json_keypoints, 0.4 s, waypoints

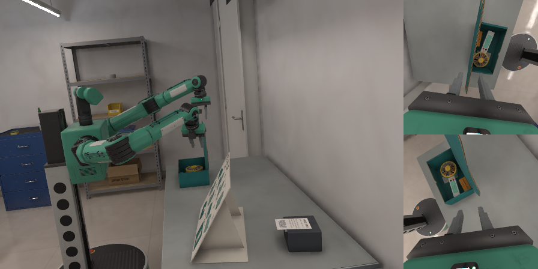R 623 -326 261, 18 44 -88, 91 -42 -2, 37. L 707 -44 350, -1 -1 -100, -99 12 1, 37. Base. Camera 390 -1899 647, 16 97 -21, 98 -18 -9
{"right": {"points": [601.1, -379.2, 366.5, 597.6, -314.0, 262.0, 648.8, -337.9, 260.6]}, "left": {"points": [707.7, -43.3, 470.1, 678.6, -40.5, 350.3, 734.7, -47.3, 349.9]}, "base": [0.0, 0.0, 0.000]}

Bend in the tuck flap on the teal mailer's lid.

{"right": {"points": [663.1, -374.7, 357.0, 643.5, -310.7, 253.5, 699.5, -318.4, 253.6]}, "left": {"points": [707.6, -43.4, 470.3, 678.6, -40.5, 350.5, 734.7, -47.3, 350.1]}}
